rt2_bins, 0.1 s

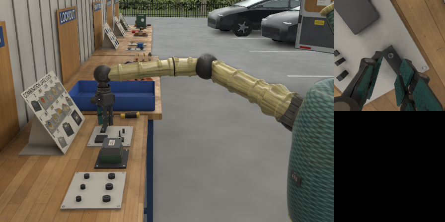R 788 -720 56, -1 0 -100, 54 -84 0, 31. Base. Camera 745 859 660, -15 -93 -33, -99 15 2

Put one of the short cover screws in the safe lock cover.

0 129 129 125 127 128 128 211 128 128 128
